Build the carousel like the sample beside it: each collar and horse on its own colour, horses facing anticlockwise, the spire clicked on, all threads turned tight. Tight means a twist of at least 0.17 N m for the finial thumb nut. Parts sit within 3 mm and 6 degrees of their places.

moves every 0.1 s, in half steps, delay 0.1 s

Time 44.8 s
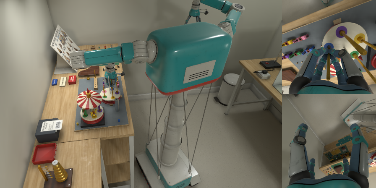C541 R596657645500600500410500457126t500427623i572500623m500572623r428500623e658620611 L446729541501600501561500421004t500509624i509500623m500491624r491500623e416642482

L500494500t500510500i510500500m500490500r490500500
L500480498t500508500i508500500m500491500
L500462498m500494499r493500500e496472498
L500434500
L500410502
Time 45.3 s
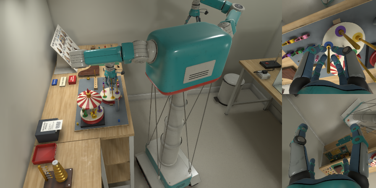C541 R596657645500600500410500457126t500427623i572500623m500572623r428500623e658620611 L446725540501600501561500421022t500518623i518500623m500482624r483500623e416639481

L496410504500498500500
L487426513500496500500
L465454537500492500500
L444486561500488500500
L433510574498484500500
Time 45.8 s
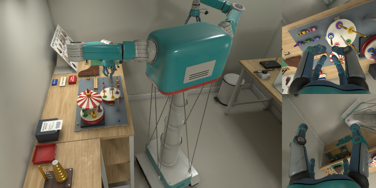C541 R596657645500600500410500457126t500427623i572500623m500572623r428500623e658620611 L443706543501600501563500422023t500518623i519500623m500482623r481500623e415629480

L431522576500482500500
L429526574500482500500
L429526574500482500500
L429526574500482502500
L431526574502484502500
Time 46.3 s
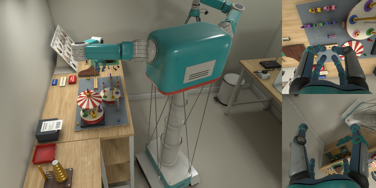C541 R596657645500600500410500457126t500427623i572500623m500572623r428500623e658620611 L423712565502600500575499434023t500518623i519500623m500482623r481500623e417637496

L438526567502488502500
L449524554502490502500
L469522531
L485518513500498502500
L494508501
